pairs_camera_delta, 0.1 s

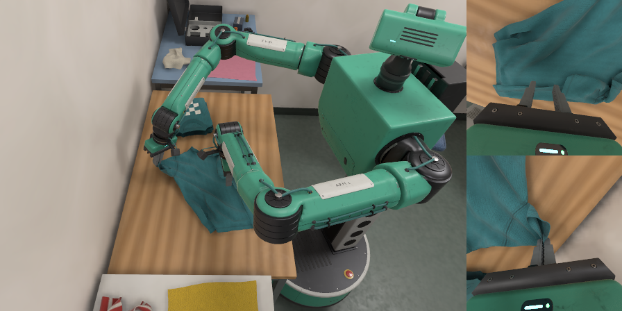R -288 21 1178, -30 66 68, -65 38 -66, 3. L -20 82 1124, -3 73 69, -18 -68 71, 36. Base. Camera 999, 5 -65 -76

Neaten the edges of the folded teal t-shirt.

R: position x=+0 y=+0 z=+0 rotation rx=+0.0 ry=-0.1 rz=+0.0 grip=-2 | L: position x=-7 y=-25 z=+38 rotation rx=-1.1 ry=+0.6 rz=+0.7 | base forward=+0 left=+0 turn_left=+0.0
